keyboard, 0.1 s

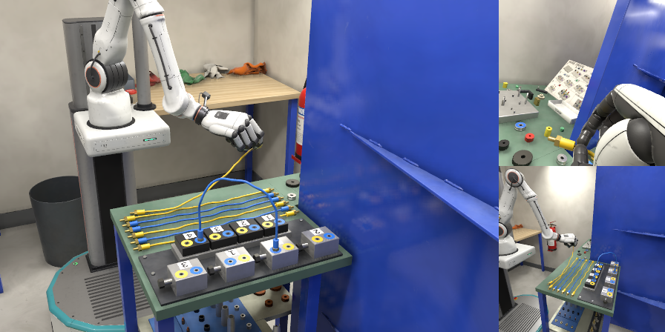R 28 629 1535, 54 84 9, 76 -44 -48, 0, tips 26 55 155, 26 74 158, 10 62 91, -14 58 82, -31 59 74. Base. Camera 787, 1 41 91, 100 -2 0

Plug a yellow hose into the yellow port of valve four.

> a4 r18 s4 k2 q3 l1 middle 0 1 -1 ring 0 1 0
